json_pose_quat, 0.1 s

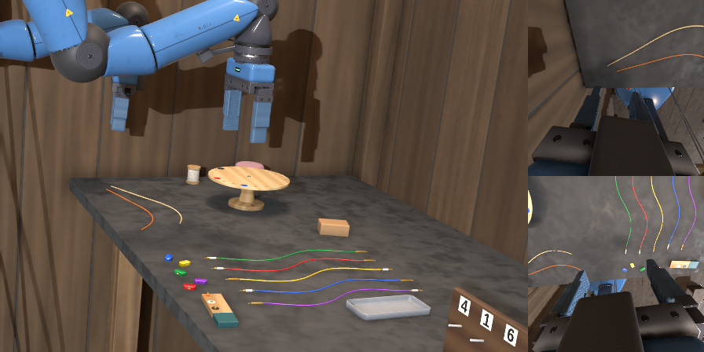R 550 -235 231, 0 0 -100, 0 -100 0, 94. L 475 189 154, -5 4 -100, -30 -95 -3, 47. Camera -210 -1586 533, 50 83 -24, 87 -49 11
{"right": {"position": [0.550, -0.235, 0.231], "rotation": [0.000, 1.000, 0.000, 0.000], "gripper": 0.094}, "left": {"position": [0.475, 0.189, 0.154], "rotation": [0.017, -0.988, 0.150, 0.027], "gripper": 0.047}}

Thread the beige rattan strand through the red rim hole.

{"left": {"position": [0.481, 0.180, 0.142], "rotation": [0.027, -0.973, 0.227, 0.036]}}
